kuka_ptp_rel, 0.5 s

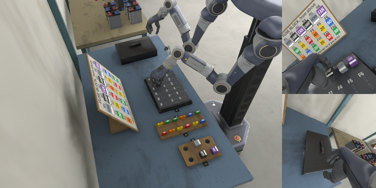R joints 19 27 29 117 -3 -105 -17, 383 -450 167, 0 1 -100, 83 -56 0, 30, tips 15 25 124, 21 69 125, 4 69 125, -12 70 122, -28 72 109. L joints -33 29 -7 87 -19 -86 36, 501 -50 83, 1 0 -100, -100 2 -1, 23, tips 15 -28 124, 24 -66 125, 7 -66 125, -11 -43 56, -22 -42 51. Torso joints 589. Base. Camera 785 795 993, -13 -65 -75, -95 29 -8

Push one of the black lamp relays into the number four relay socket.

R: GRIP(30.3)
L: PTP_REL {A1 -0.09, A2 -1.57, A3 -0.38, A4 -0.13, A5 -1.69, A6 2.20, A7 1.91}
L: GRIP(8.1)
